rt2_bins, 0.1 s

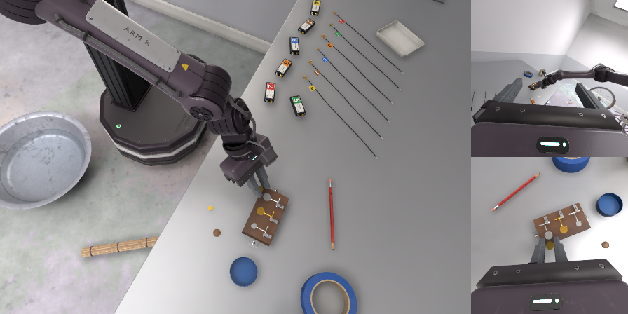R 641 -439 50, 50 -19 -84, -35 -94 0, 17. L 463 37 418, 37 -92 -7, -86 -37 34, 110. Camera 642 -696 709, -11 42 -90, 93 37 6

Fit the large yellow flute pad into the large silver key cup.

0 132 127 127 128 128 128 223 128 128 128 128 128 128 0
